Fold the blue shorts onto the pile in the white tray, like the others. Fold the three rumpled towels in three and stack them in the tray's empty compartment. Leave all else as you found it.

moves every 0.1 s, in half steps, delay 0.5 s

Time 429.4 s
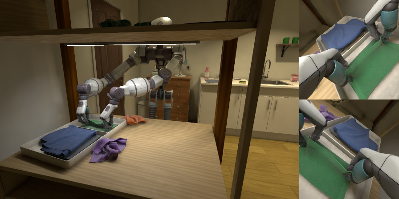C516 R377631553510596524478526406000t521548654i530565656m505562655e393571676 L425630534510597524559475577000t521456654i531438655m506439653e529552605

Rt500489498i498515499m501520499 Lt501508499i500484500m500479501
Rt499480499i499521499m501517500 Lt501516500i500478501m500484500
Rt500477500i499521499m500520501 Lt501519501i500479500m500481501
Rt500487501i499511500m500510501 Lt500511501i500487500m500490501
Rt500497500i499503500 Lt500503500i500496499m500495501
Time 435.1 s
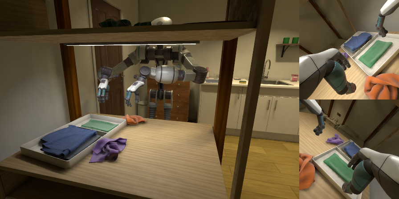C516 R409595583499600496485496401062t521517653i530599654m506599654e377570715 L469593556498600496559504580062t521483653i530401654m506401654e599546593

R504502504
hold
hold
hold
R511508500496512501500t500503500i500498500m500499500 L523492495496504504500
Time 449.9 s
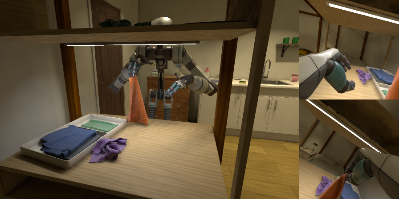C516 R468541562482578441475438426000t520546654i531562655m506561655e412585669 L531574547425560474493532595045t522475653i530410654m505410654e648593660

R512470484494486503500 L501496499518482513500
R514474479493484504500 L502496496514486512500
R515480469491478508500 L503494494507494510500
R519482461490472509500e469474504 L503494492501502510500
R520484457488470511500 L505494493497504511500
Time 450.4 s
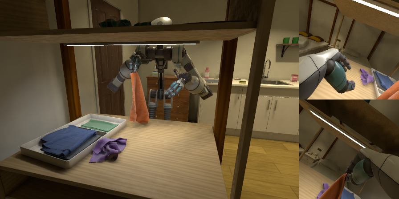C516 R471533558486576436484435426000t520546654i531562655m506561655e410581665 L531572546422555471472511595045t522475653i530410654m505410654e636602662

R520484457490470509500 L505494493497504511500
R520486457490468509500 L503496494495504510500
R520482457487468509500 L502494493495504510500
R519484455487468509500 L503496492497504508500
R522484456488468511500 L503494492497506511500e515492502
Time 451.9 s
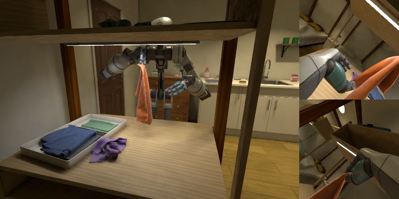C516 R488518527522558421548423457000t520546654i531562655m506561655e392550658 L533567541409532475474500596045t522475653i530410654m505410654e636602665

hold
hold
hold
hold
hold
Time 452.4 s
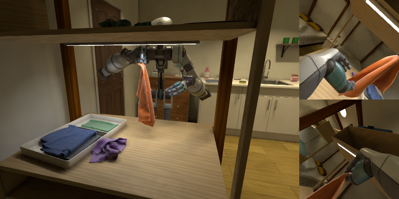C516 R488518526523557422548423458000t520546654i531562655m506561655e392550658 L533567541408531475473501596045t522475653i530410654m505410654e636602665

hold
hold
hold
hold
hold
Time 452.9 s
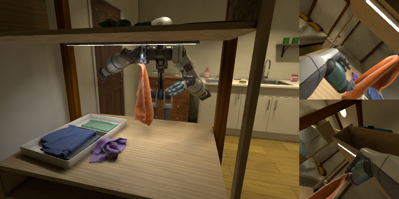C516 R488518526523557422548423458000t520546654i531562655m506561655e392550658 L533567541408531475473501596045t522475653i530410654m505410654e636602665

hold
hold
hold
hold
hold
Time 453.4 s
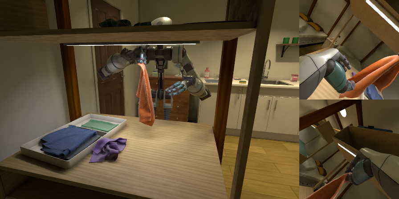C516 R488518526523557422548423458000t520546654i531562655m506561655e392550658 L533567541408531475473501596045t522475653i530410654m505410654e636602665

hold
hold
hold
hold
hold
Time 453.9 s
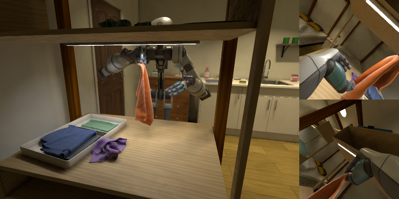C516 R488518526523557422548423458000t520546654i531562655m506561655e392550658 L533567541408531475473501596045t522475653i530410654m505410654e636602665

hold
hold
hold
hold
hold
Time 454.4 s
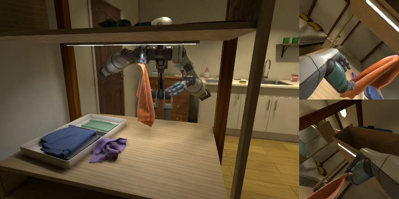C516 R488518526523557422548423458000t520546654i531562655m506561655e392550658 L533567541408531475473501596045t522475653i530410654m505410654e636602665

hold
hold
hold
hold
hold
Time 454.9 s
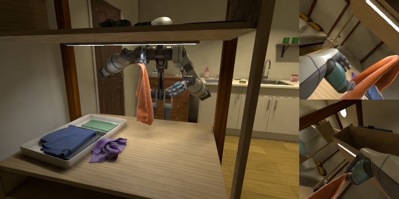C516 R488518526523557422548423458000t520546654i531562655m506561655e392550658 L533567541408531475473501596045t522475653i530410654m505410654e636602665

hold
hold
hold
hold
hold
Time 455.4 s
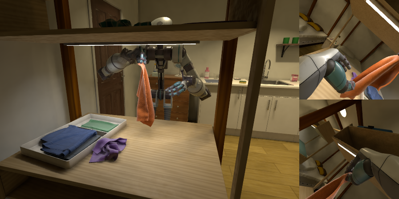C516 R488518526523557422548423458000t520546654i531562655m506561655e392550658 L533567541408531475473501596045t522475653i530410654m505410654e636602665

hold
hold
hold
hold
hold
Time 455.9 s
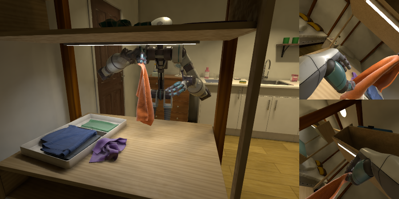C516 R488518526523557422548423458000t520546654i531562655m506561655e392550658 L533567541408531475473501596045t522475653i530410654m505410654e636602665

hold
hold
hold
hold
hold
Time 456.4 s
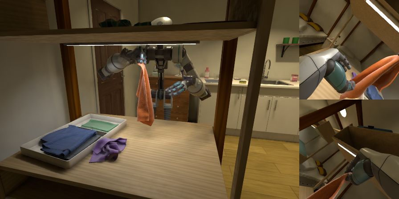C516 R488518526523557422548423458000t520546654i531562655m506561655e392550658 L533567541408531475473501596045t522475653i530410654m505410654e636602665

hold
hold
hold
hold
hold
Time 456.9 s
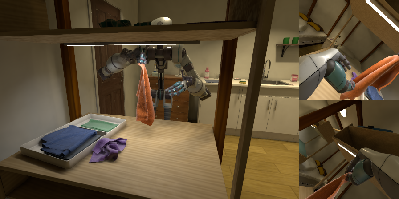C516 R488518526523557422548423458000t520546654i531562655m506561655e392550658 L533567541408531475473501596045t522475653i530410654m505410654e636602665

hold
hold
hold
hold
hold
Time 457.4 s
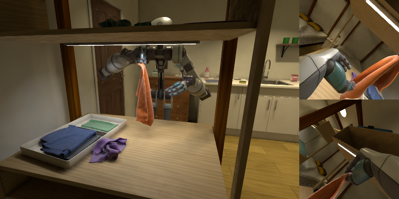C516 R488518526523557422548423458000t520546654i531562655m506561655e392550658 L533567541408531475473501596045t522475653i530410654m505410654e636602665

hold
hold
hold
hold
hold
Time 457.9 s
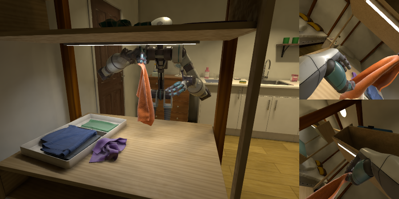C516 R488518526523557422548423458000t520546654i531562655m506561655e392550658 L533567541408531475473501596045t522475653i530410654m505410654e636602665

hold
hold
hold
hold
hold
